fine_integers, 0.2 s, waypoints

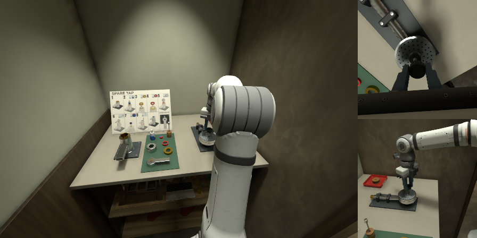R 488 -238 976, -1 1 -100, -70 -71 0, 30. Base. Camera 9 119 1369, 82 -29 -49, -34 -94 0
48815,-23813,97613,-28993,11896,285,3037,0,0,0

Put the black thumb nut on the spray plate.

49610,-23989,96291,-29005,11838,226,0,13,0,0
